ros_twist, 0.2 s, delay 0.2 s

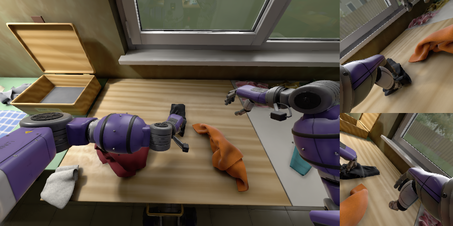R 471 -263 932, 16 8 -98, 87 46 18, 40, tips 15 19 124, 21 74 126, 4 74 125, -12 75 122. L 433 -35 805, 14 -6 -99, -92 37 -15, 0, tips 15 -36 126, 21 -52 126, 5 -51 126, -13 -47 122. Base. Head 0 53. Camera 164 0 1294, 61 0 -79, 0 -100 0

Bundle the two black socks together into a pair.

right_twist: {linear: {x: 0.000, y: 0.000, z: 0.000}, angular: {x: 0.00, y: 0.00, z: 0.00}}
right_gripper: {position: 0.040}
right_thumb: {thumb_x: 0.000, thumb_y: 0.000, thumb_z: 0.000}
right_index: {index_x: 0.000, index_y: 0.000, index_z: 0.000}
right_middle: {middle_x: 0.000, middle_y: 0.000, middle_z: 0.000}
right_ring: {ring_x: 0.000, ring_y: 0.000, ring_z: 0.000}
left_twist: {linear: {x: 0.003, y: -0.001, z: 0.051}, angular: {x: 0.10, y: 0.30, z: 0.15}}
left_gripper: {position: 0.000}
left_thumb: {thumb_x: 0.000, thumb_y: 0.000, thumb_z: 0.000}
left_index: {index_x: 0.000, index_y: 0.000, index_z: 0.000}
left_middle: {middle_x: 0.000, middle_y: 0.000, middle_z: 0.000}
left_ring: {ring_x: 0.000, ring_y: 0.000, ring_z: 0.000}
cmd_vel: {linear: {x: 0.000, y: 0.000}, angular: {z: 0.00}}
head: {pan: 0.00, tilt: 0.00}
